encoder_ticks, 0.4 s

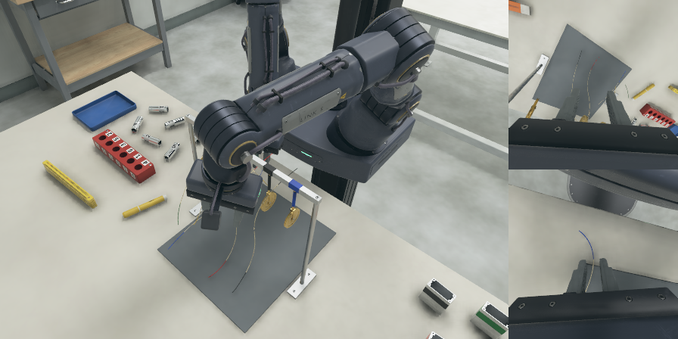R joints -55 46 -19 131 -11 16 31, 280 -23 897, 5 1 -100, -33 94 0, 20. L joints -5 43 6 56 -14 86 -140, 586 159 1118, -5 -17 -98, 47 -87 13, 42. Torso joints 576. Base. Camera 845 476 1654, -51 -47 -72, -68 73 0
1422,2568,1831,3536,1925,2230,2400,20,1987,2540,2115,2682,1894,3023,453,42,576,0,0,2048

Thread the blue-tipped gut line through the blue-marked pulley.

1425,2574,1832,3536,1924,2224,2398,20,1987,2541,2115,2682,1894,3023,452,42,575,0,0,2048
